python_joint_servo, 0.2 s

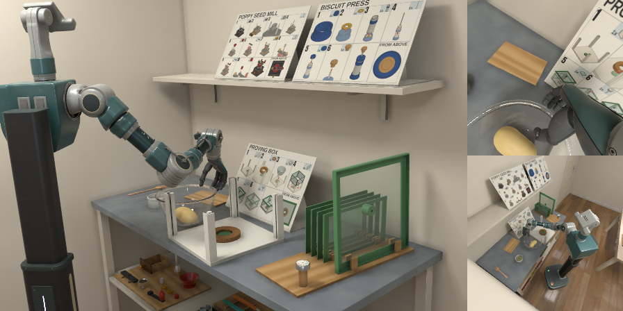R joints 2 42 16 89 45 -85 34, 445 -446 135, -17 45 -88, 70 -57 -42, 50, tips 15 14 124, 21 79 125, 4 79 125, -13 80 121, -28 82 109. Torso joints 908. Base. Camera -1455 -797 710, 97 12 -23, 11 -99 -5
arm.servo_j([0.028, 0.739, 0.276, 1.554, 0.787, -1.483, 0.592])
arm.gripper.move(0.050)
arm.move_thumb(0.015, 0.014, 0.124)
arm.move_index(0.021, 0.079, 0.125)
arm.move_middle(0.004, 0.079, 0.125)
arm.move_ring(-0.013, 0.080, 0.121)
arm.move_little(-0.028, 0.082, 0.109)
torso.move(0.908)
base.move(0.000, 0.000, 0.000)

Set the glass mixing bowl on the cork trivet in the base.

arm.servo_j([0.005, 0.711, 0.265, 1.531, 0.767, -1.431, 0.580])
arm.move_little(-0.027, 0.082, 0.109)
